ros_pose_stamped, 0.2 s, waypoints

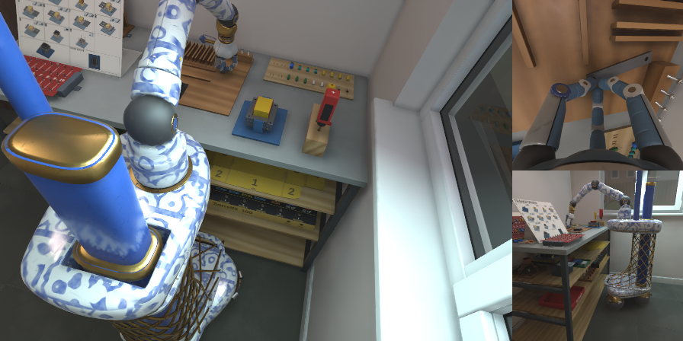R 685 13 892, 23 8 -97, 85 -50 16, 5, tips 0 -11 147, 9 5 146, -9 6 147. Base. Camera -395 -291 1628, 62 6 -78, 22 -97 10
pose: {position: {x: 0.6847, y: 0.0126, z: 0.8917}, orientation: {x: 0.856, y: 0.502, z: 0.121, w: 0.023}}
gripper: {position: 0.0051}
thumb: {thumb_x: 0.0000, thumb_y: -0.0108, thumb_z: 0.1469}
index: {index_x: 0.0088, index_y: 0.0051, index_z: 0.1464}
middle: {middle_x: -0.0091, middle_y: 0.0055, middle_z: 0.1466}
base: {forward: 0.0000, left: 0.0000, turn_left: 0.000}

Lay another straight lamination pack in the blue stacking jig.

pose: {position: {x: 0.6760, y: 0.0055, z: 0.8917}, orientation: {x: 0.856, y: 0.502, z: 0.117, w: 0.024}}
gripper: {position: 0.0078}
thumb: {thumb_x: 0.0000, thumb_y: -0.0162, thumb_z: 0.1492}
index: {index_x: 0.0088, index_y: 0.0048, index_z: 0.1469}
middle: {middle_x: -0.0096, middle_y: 0.0058, middle_z: 0.1466}
base: {forward: 0.0004, left: 0.0007, turn_left: 0.000}
